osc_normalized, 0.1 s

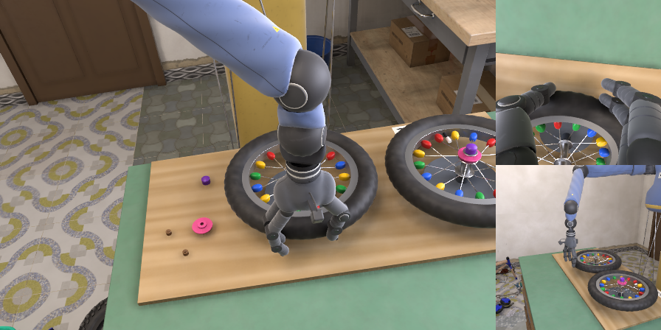R 833 -154 86, 1 0 -100, -9 -100 0, 81, tips 0 -52 177, 15 50 178, -15 51 178. Camera 1359 -313 789, -74 9 -67, 22 97 -11

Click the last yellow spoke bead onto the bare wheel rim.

[-0.012, 0.002, 0.000, 0.000, 0.000, 0.000, -0.05, 0.000, 0.000, 0.000, 0.000, 0.000, 0.000, 0.000, 0.000, 0.000]
